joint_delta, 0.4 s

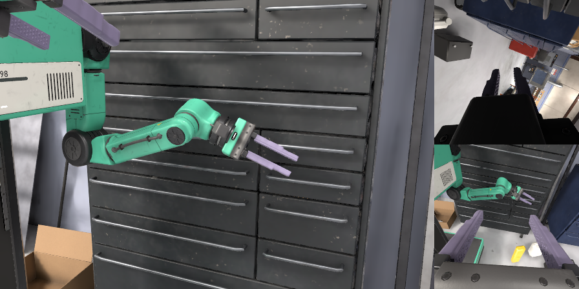R joints 37 58 -9 83 -48 103 -70, 399 -208 366, -7 94 -33, 99 9 5, 80. L joints -8 -2 -7 118 -21 -45 131, 545 244 122, 91 14 -40, 31 43 85, 24. Torso joints 585. Camera 720 -564 351, -38 90 -22, 92 39 1

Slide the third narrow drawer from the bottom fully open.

R499500500500500500499500 L507535461463402475448500
